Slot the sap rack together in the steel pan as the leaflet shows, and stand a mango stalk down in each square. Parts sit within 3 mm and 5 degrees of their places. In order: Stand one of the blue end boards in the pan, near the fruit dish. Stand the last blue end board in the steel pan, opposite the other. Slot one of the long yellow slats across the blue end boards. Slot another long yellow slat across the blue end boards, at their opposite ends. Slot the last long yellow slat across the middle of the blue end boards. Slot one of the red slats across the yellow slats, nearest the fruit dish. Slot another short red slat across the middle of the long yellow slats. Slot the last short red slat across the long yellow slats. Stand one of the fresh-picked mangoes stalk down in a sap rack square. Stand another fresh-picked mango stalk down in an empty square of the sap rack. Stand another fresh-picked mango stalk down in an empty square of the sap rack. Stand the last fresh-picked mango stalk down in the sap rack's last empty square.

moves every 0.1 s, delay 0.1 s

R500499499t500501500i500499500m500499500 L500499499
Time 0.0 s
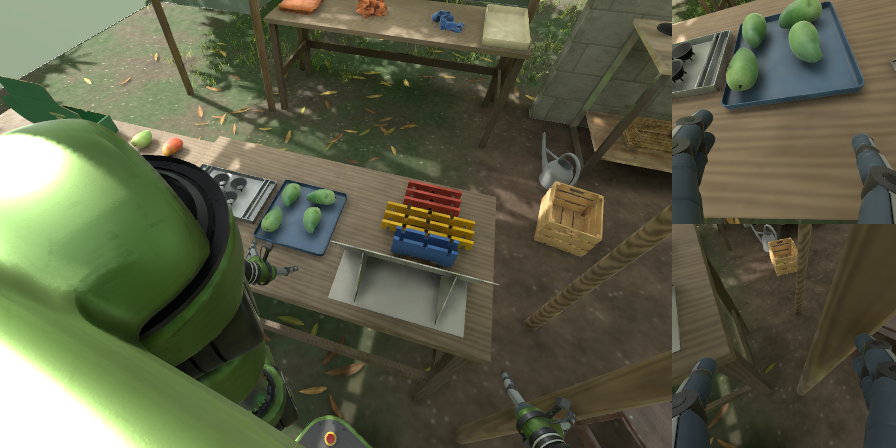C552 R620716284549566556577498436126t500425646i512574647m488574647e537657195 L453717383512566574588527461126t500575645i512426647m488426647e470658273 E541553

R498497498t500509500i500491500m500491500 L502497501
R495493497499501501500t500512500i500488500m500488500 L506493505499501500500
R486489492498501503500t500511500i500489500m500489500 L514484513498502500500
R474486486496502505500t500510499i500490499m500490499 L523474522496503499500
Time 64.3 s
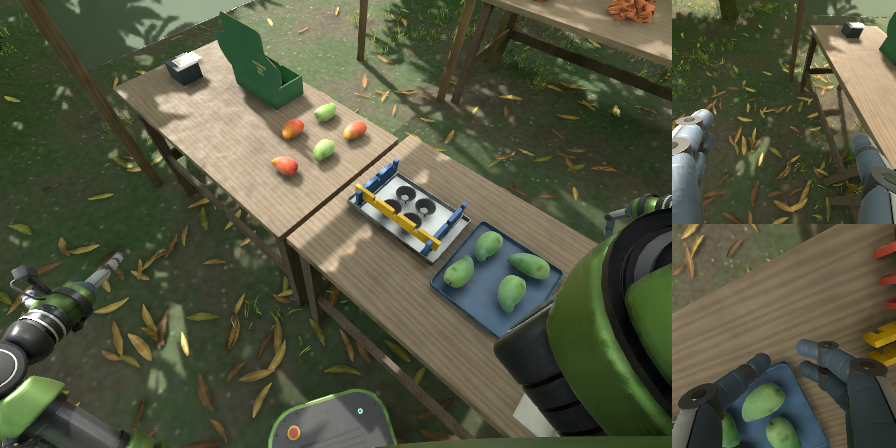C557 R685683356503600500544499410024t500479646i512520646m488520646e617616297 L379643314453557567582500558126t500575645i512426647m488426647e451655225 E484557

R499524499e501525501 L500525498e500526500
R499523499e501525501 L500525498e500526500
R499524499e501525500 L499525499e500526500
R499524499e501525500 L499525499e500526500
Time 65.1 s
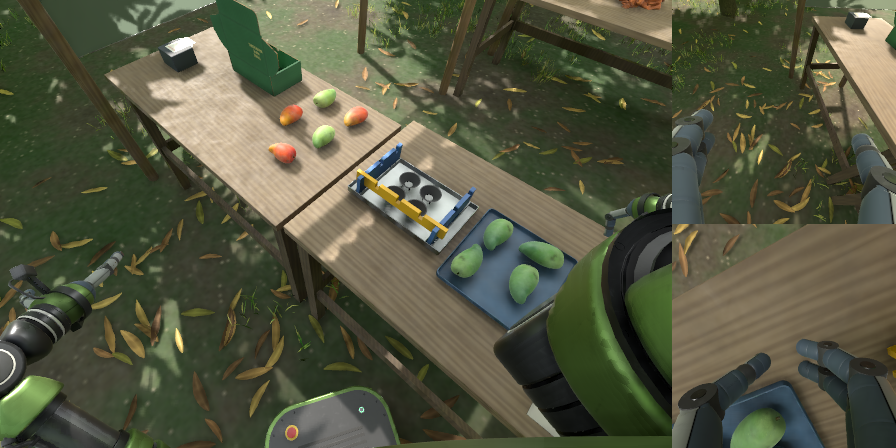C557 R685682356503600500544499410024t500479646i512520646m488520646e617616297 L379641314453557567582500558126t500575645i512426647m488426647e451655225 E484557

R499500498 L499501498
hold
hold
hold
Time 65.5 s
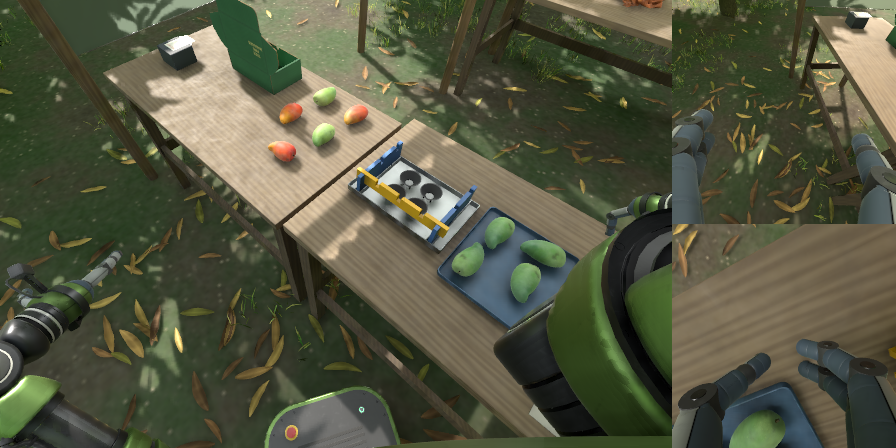C557 R685681356503600500544499410024t500479646i512520646m488520646e617618297 L379641313453557567582500558126t500575645i512426647m488426647e450656226 E484557

R502499497500502500500
R506499494500505500500
R514499486500510500500
R521499477500514499500
R528498466500519499500
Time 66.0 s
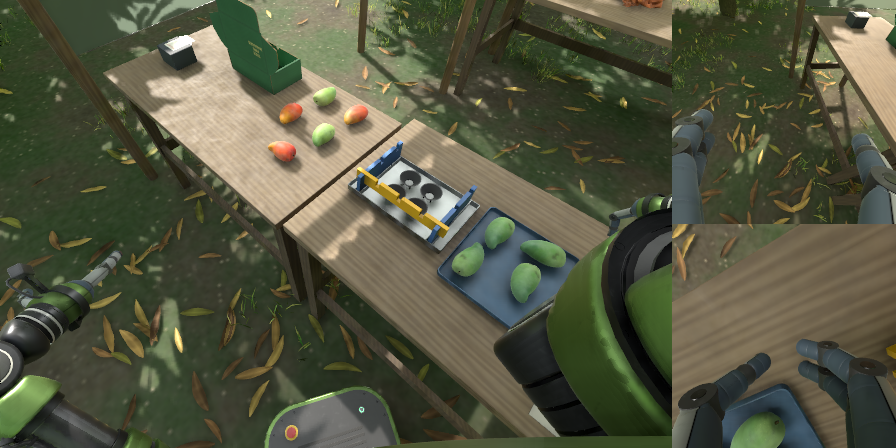C557 R687681355503600500540499408024t500479646i512520646m488520646e617617296 L379641313453557567582500558126t500575645i512426647m488426647e450656226 E484557

R533497457500521498500
R535496450500523498500
R536496446501523498500
R534496444501523499500
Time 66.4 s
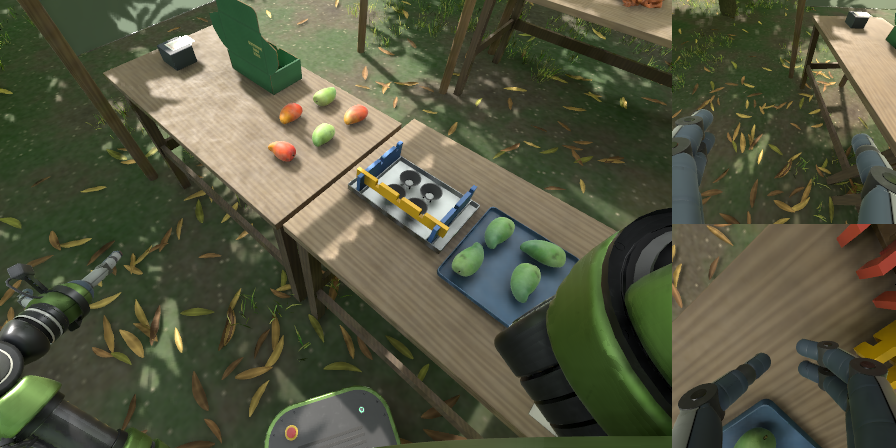C557 R697681342504600499518498402024t500479646i512520646m488520646e619619290 L379641313453557567582500558126t500575645i512426647m488426647e450656226 E484557

R532495444500523499500
R530496444500523499500
R528496445499523498500
R526496447500523498500
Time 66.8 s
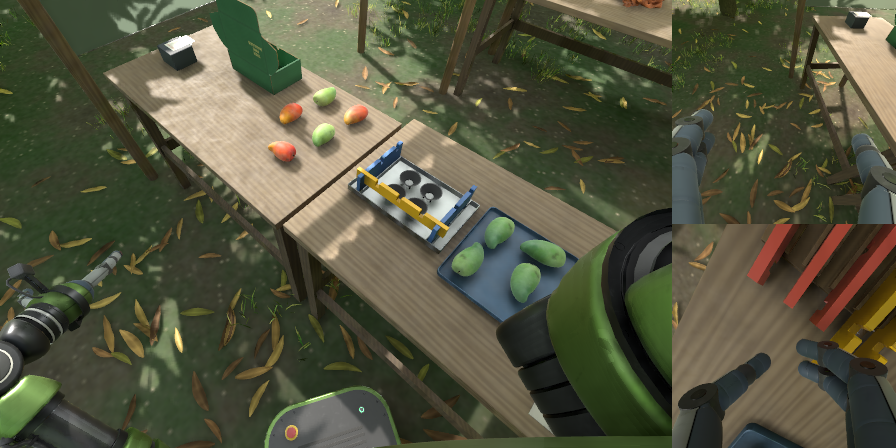C556 R708680324505600498491499400024t500479646i512520646m488520646e622620281 L379641314453557567582500558126t500575645i512426647m488426647e450656226 E484557

R524496449500523498500
R522497451500523498500
R521498452500523499500
R520499454500523499500
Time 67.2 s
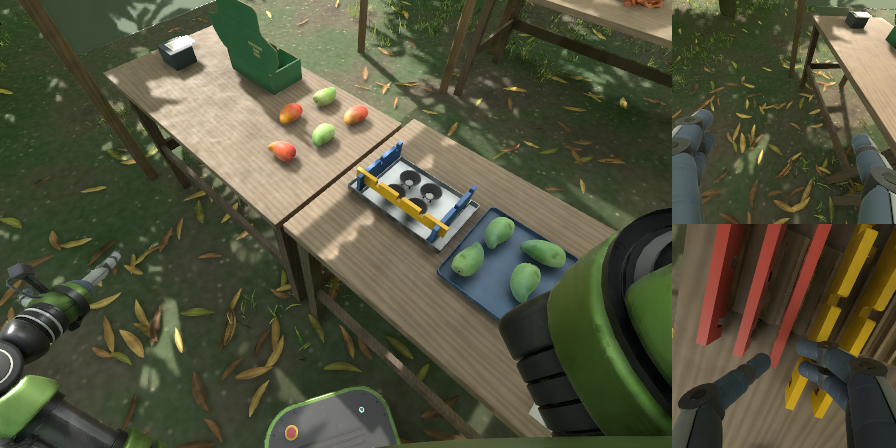C556 R717679307506600497465499406024t500479646i512520646m488520646e623621274 L379641314453557567582500558126t500575645i512426647m488426647e450656226 E484557

R519499456500523499500
R516501461499522498500
R513503465499520498500
R509505475499515499500
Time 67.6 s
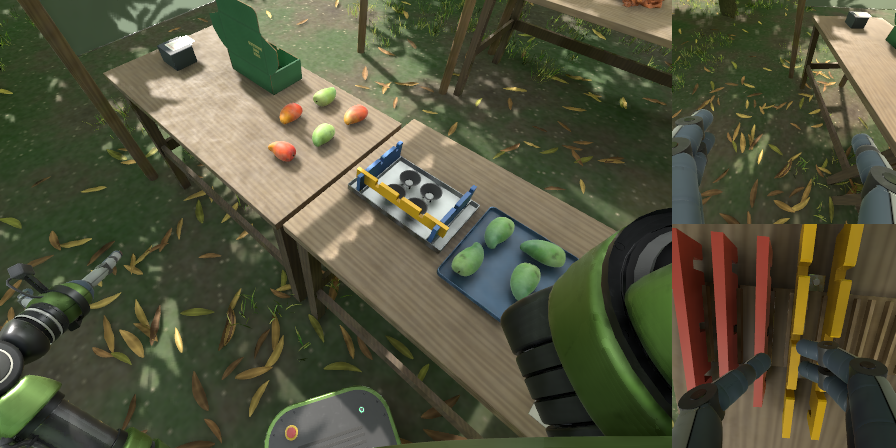C556 R724679292506600495442500419024t500479646i512520646m488520646e624620269 L379641314453557567582500558126t500575645i512426647m488426647e450656226 E484557

R506506483500510499500
hold
R500502496
hold
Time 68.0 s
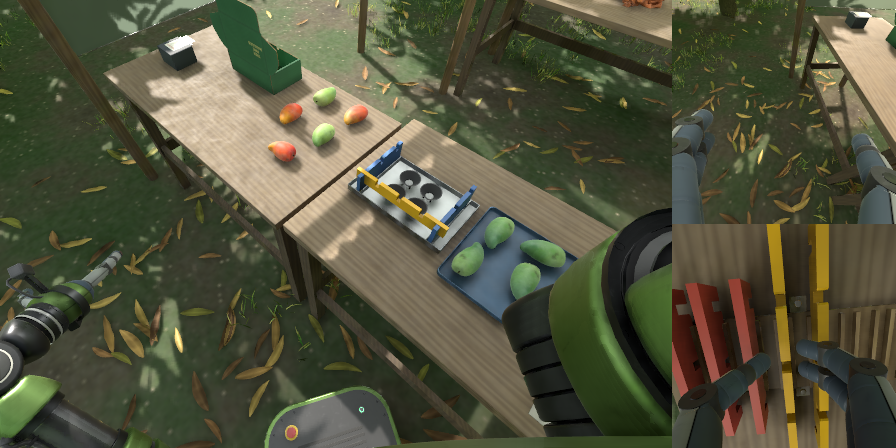C556 R726681286506600494431500428024t500479646i512520646m488520646e625620267 L379641314453557567582500558126t500575645i512426647m488426647e450656226 E484557

hold
hold
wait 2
R500499500
R500499501
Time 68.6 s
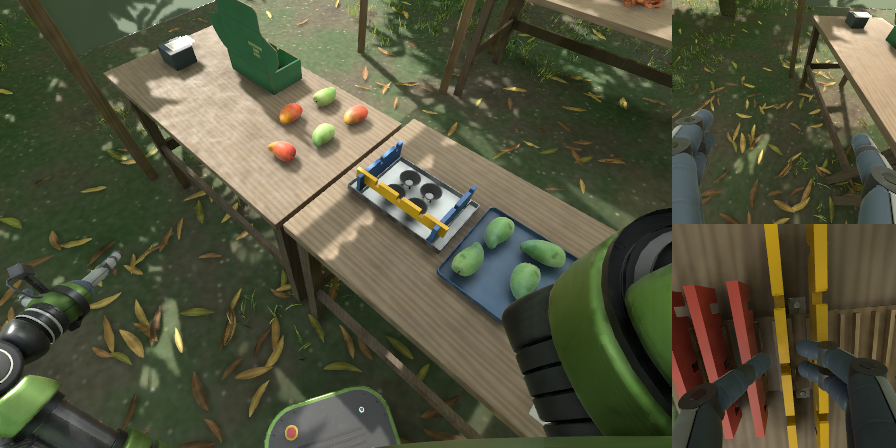C556 R726681285506600494430500428024t500479646i512520646m488520646e625620267 L379641314453557567582500558126t500575645i512426647m488426647e450656226 E484557

hold
hold
hold
R499503499
R498507499
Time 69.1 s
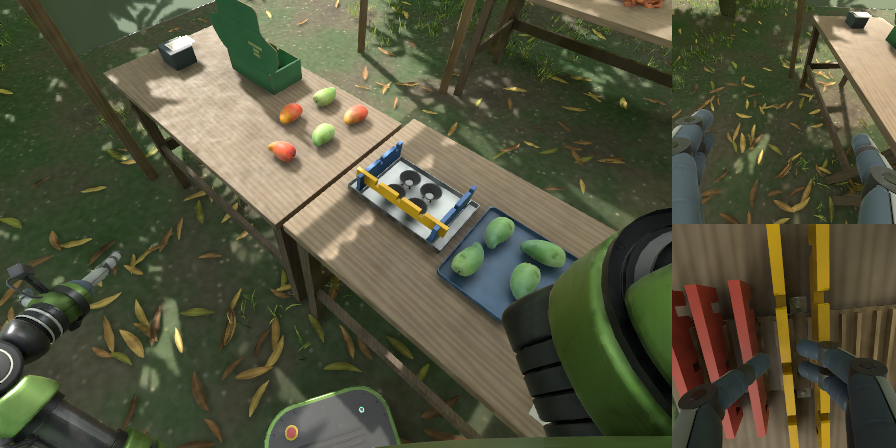C556 R726681286506600494430500428024t500479646i512520646m488520646e625620267 L379641314453557567582500558126t500575645i512426647m488426647e450656226 E484557

R498514499
R499517499
R499518499
R499514499
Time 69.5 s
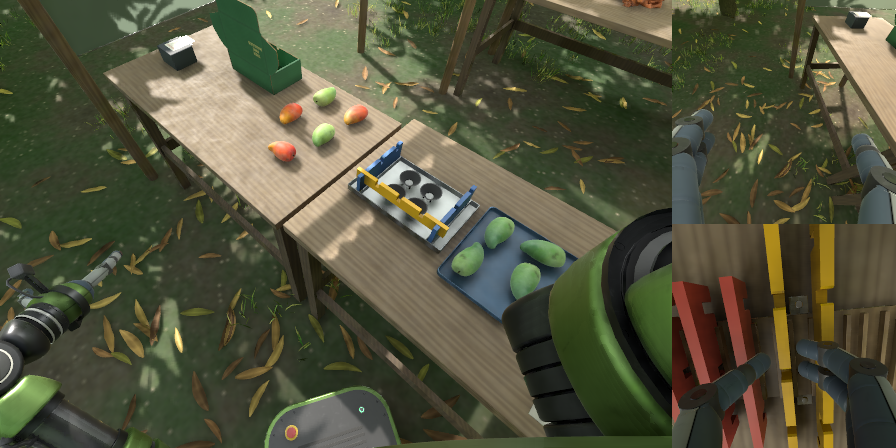C556 R726686286506600494430500428024t500479646i512520646m488520646e625619267 L379641314453557567582500558126t500575645i512426647m488426647e450656226 E484557

R499508499
R499503499
hold
hold
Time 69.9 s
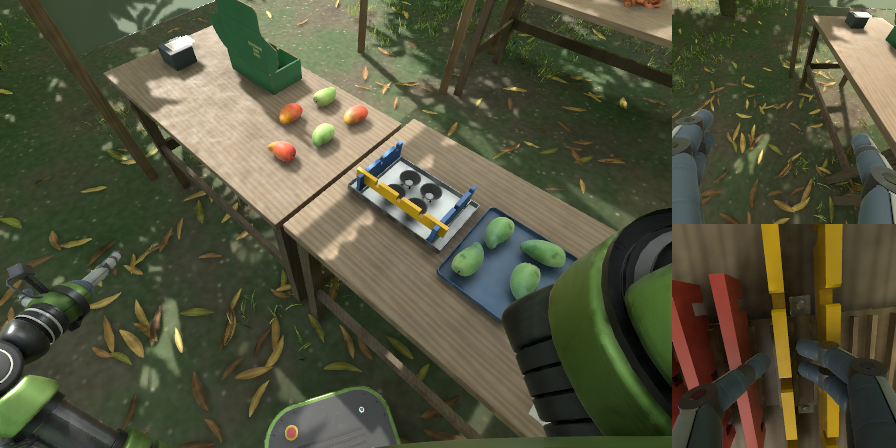C556 R726689285506600494430500428024t500479646i512520646m488520646e626619267 L379641314453557567582500558126t500575645i512426647m488426647e450656226 E484557

hold
Rt500505500i500496500m500496500
R499500499
R499501499t500505500i500496501
Rt500505500i500496500m500496500
Rt500505500i500495500m500496500
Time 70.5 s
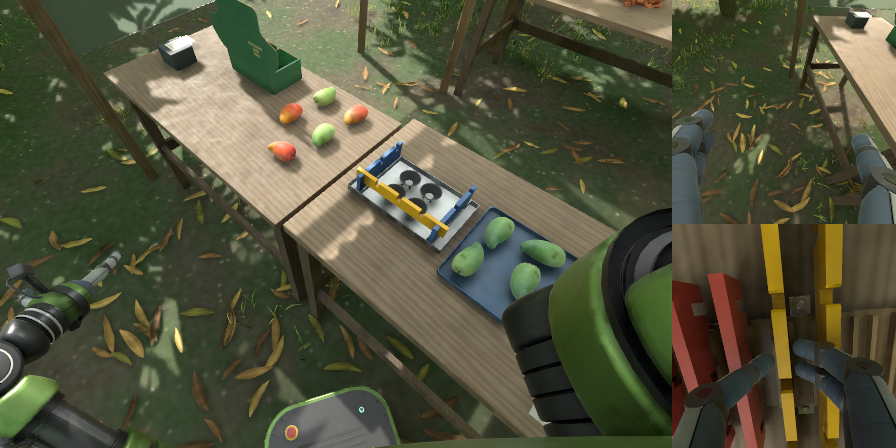C556 R726689285506600494430500428017t500483646i512517646m488518646e626619267 L379641314453557567582500558126t500575645i512426647m488426647e450656226 E484557

R499500500t500505500i500494500m500496501
Rt500506500i500495500m500496500
Rt500500499i500500499m500495500
Rt500506497i500495498m500496498
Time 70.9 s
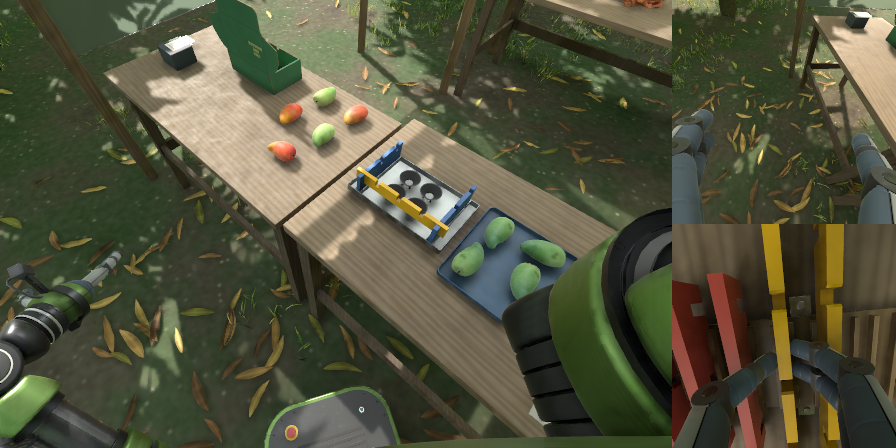C556 R726690285506600494430500428009t500487646i512513647m488514647e626618267 L379641314453557567582500558126t500575645i512426647m488426647e450656226 E484557

Rt500516492i500487495m500489495
R499498499t500526486i500480491m500483491
R499496499t500527485i500478490m500480491
R499491499
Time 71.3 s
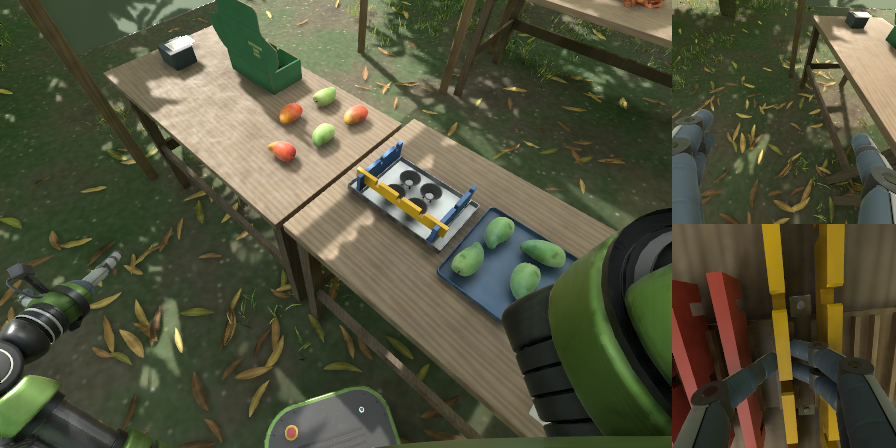C556 R726690286506600494430500428006t500489645i512512647m488512646e626618267 L379641314453557567582500558126t500575645i512426647m488426647e450656226 E484557

R500484500
R499475502500501501500m500480490
R498465507500503502500
R496454515500507504500
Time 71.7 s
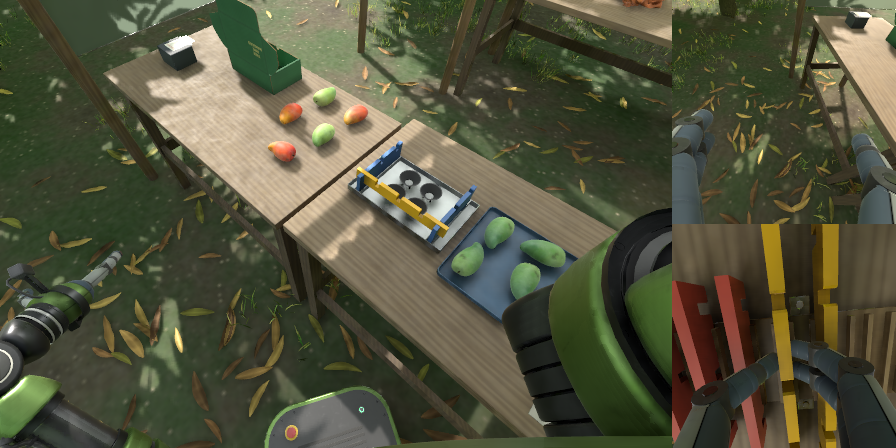C556 R726686286506600494430500428005t500489645i512512646m488512646e625619267 L379641314453557567582500558126t500575645i512426647m488426647e450656226 E484557

R496446524499511505500
R496442528499514507500
R496445529499515507500
R496456522500513506500
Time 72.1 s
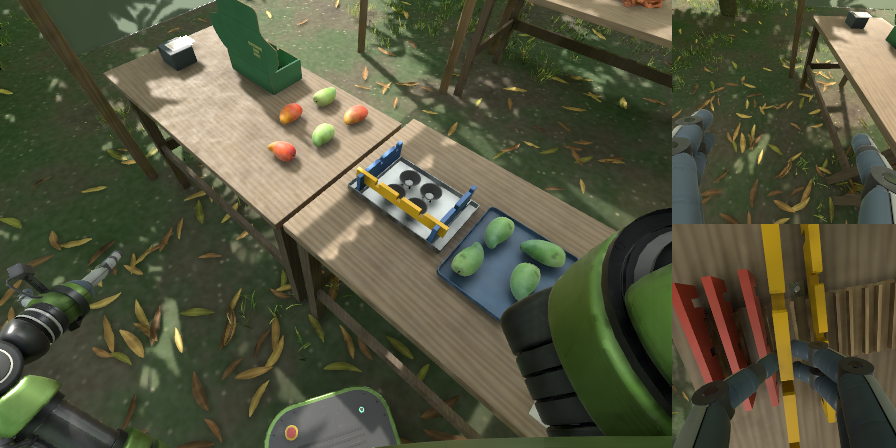C556 R725673291501600493425497434005t500489645i512512646m488512646e626617271 L379641314453557567582500558126t500575645i512426647m488426647e450656226 E484557

R497468515500510504500
R498482507
R499491503
hold
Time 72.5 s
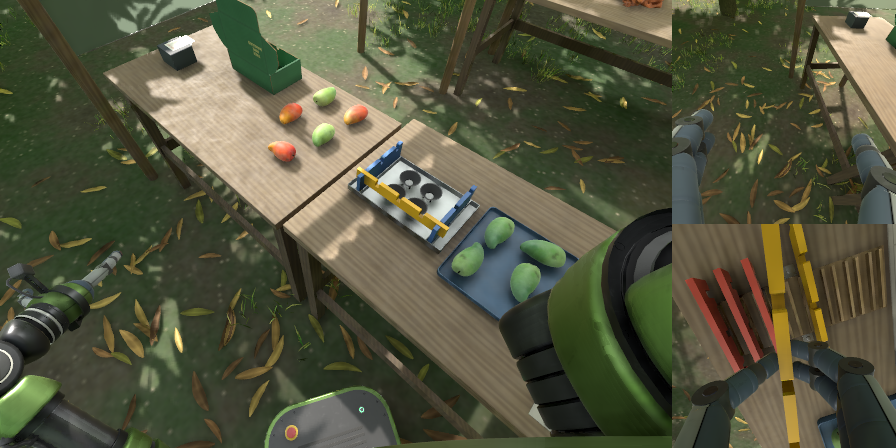C556 R724658298494600493416491446005t500489645i512512646m488512646e629612275 L379641314453557567582500558126t500575645i512426647m488426647e450656226 E484557

hold
R499498499
B503503501
B509507503
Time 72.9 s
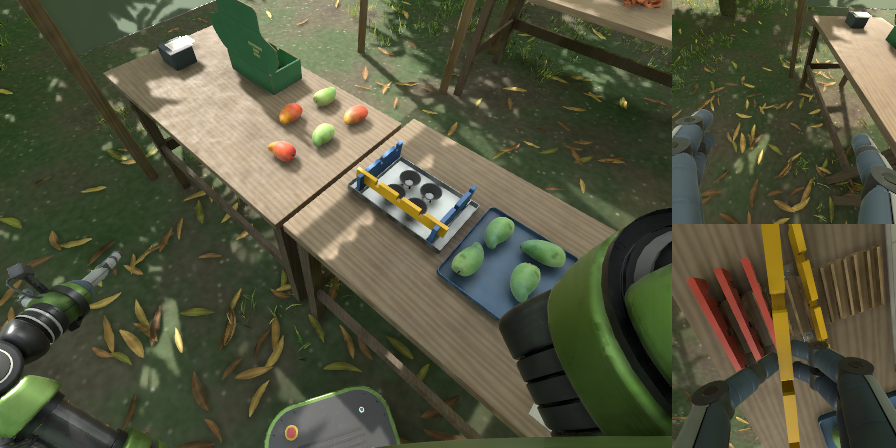C556 R724658299494600493416491447005t500489645i512512646m488512646e629612275 L379641314453557567582500558126t500575645i512426647m488426647e450656226 E484557

B517513506
B523518509
B530524511
B536529513
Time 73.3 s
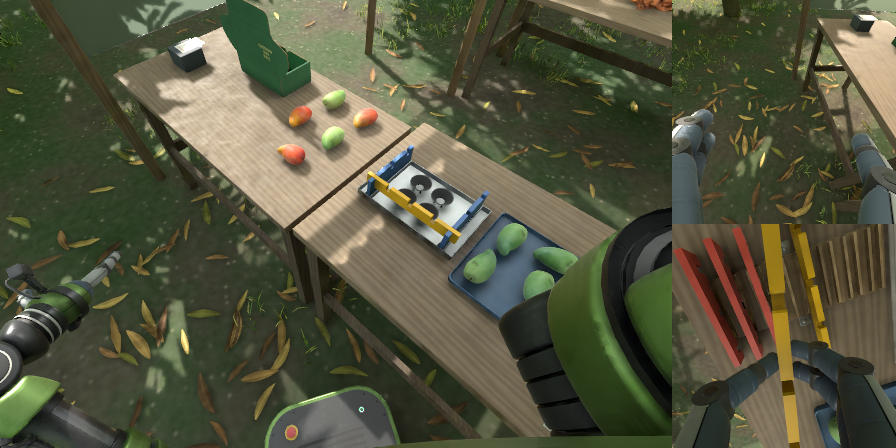C556 R724658299493600493416491446005t500489645i512512646m488512646e629612275 L378640314452557567582500558126t500575645i512426647m488426647e450657226 E484557

B541533515
B545537518
B549540519
Rt500524487i500478489m500479490 B553543520
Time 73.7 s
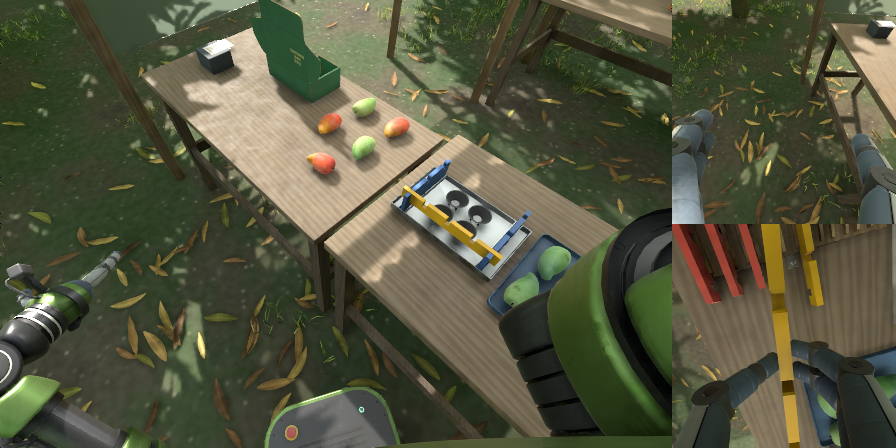C556 R724658299494600493416491446005t500489645i512512646m488512646e628612276 L378641314453557567582500558126t500575645i512426647m488426647e449656226 E484557

B555545521
B557547522
B558548522
L499500499 B559548522
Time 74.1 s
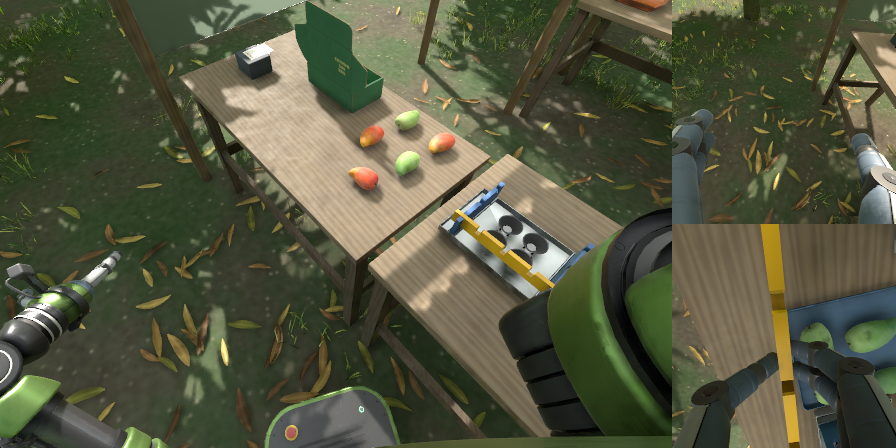C557 R724658299494600493416491446005t500489645i512512646m488512646e632612272 L379641313453557567582500558126t500575645i512426647m488426647e453656224 E484557

B558547522
B556546521
B554544520
B551542519
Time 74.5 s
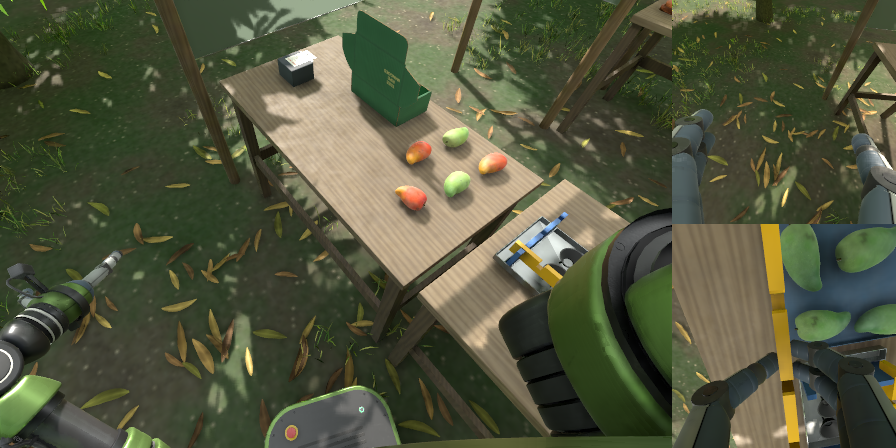C557 R724658299494600493416491446005t500489645i512512646m488512646e633612272 L379641313453557567582500558126t500575645i512426647m488426647e453656224 E484557

B547538518
B542535516
B537530515
B532526512
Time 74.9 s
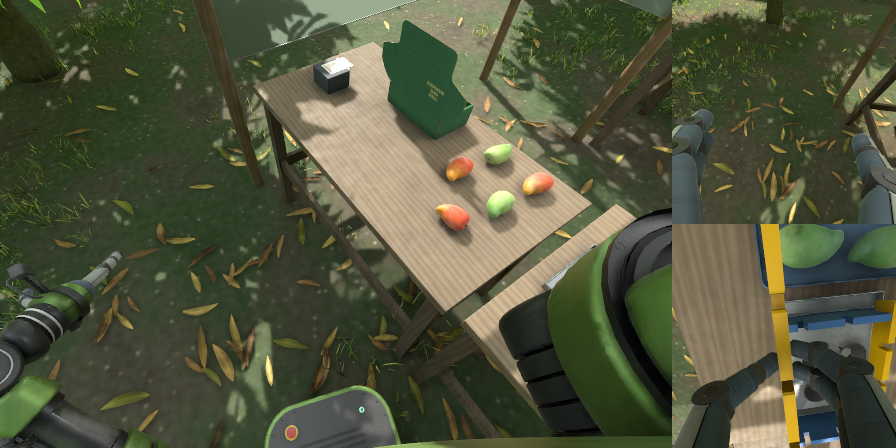C557 R725658298494600493416491446005t500489645i512512646m488512646e632611273 L379641313453557567582500558126t500575645i512426647m488426647e453656224 E484557

B526520510
B520515507
B512510505
B506505502
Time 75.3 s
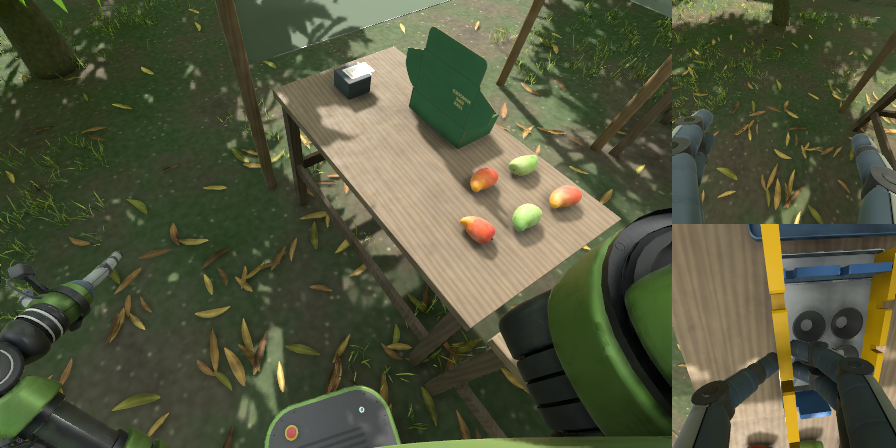C557 R725658298494600493416491447005t500489645i512512646m488512646e631611274 L380641313453557567582500558126t500575645i512426647m488426647e452656225 E484557

hold
hold
hold
hold
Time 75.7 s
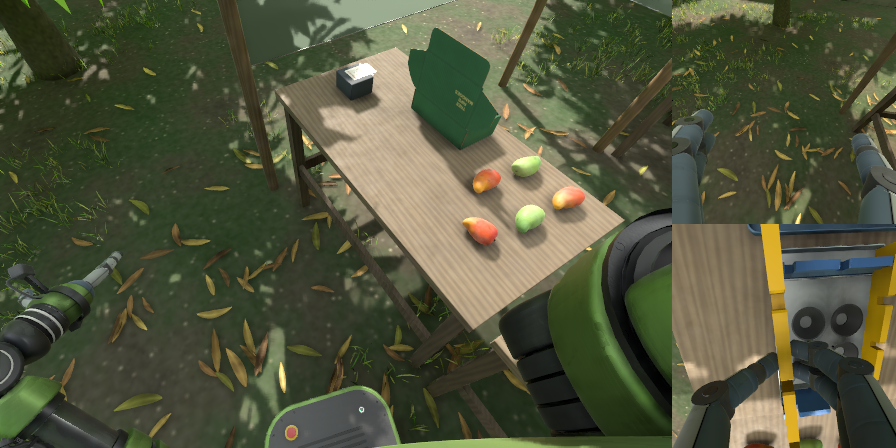C556 R725658299494600493416491447005t500489645i512512646m488512646e629611275 L379641313453557567582500558126t500575645i512426647m488426647e450656226 E484557

hold
hold
hold
hold
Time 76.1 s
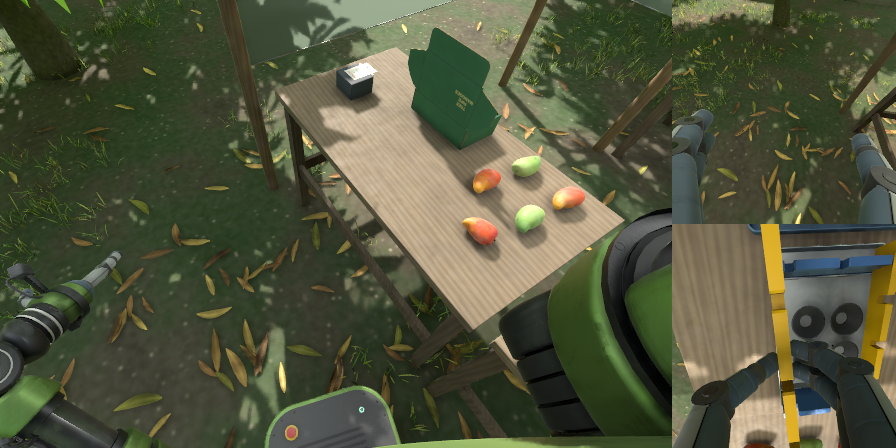C557 R724658299494600493416491446005t500489645i512512646m488512646e629612275 L379641314453557567582500558126t500575645i512426647m488426647e450656226 E484557

hold
hold
hold
R495501500
R491505501500501499500
